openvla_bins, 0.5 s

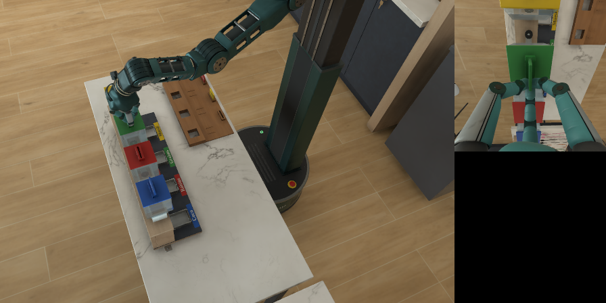R -323 -105 1250, -4 53 85, 99 11 -2, 0, tips 0 -9 151, 7 4 152, -7 4 151. Base. Camera 1347, 6 -55 -83

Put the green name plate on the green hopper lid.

128 128 128 128 128 128 9 127 107 141 153 146 151 104 142 146 128 128 128
